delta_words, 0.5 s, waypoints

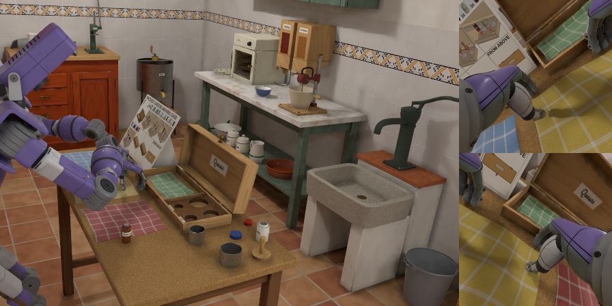R -344 852 1774, -2 100 -1, 88 3 47, 44, tips 15 17 125, 21 76 125, 4 77 125, -13 77 122. L -426 852 1931, -2 100 0, -89 -2 -46, 45, tips 15 -17 125, 21 -77 126, 4 -77 126, -13 -77 122. Base. Camera 877, 3 35 93, 100 -8 0

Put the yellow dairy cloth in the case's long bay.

R down 15 near 1 tipaway 0 close 1t500500500i500500500m500500500r500499500 L right 1 down 14 tipaway 0 close 1t500499500i500501500m500501500r500501500 B500500500
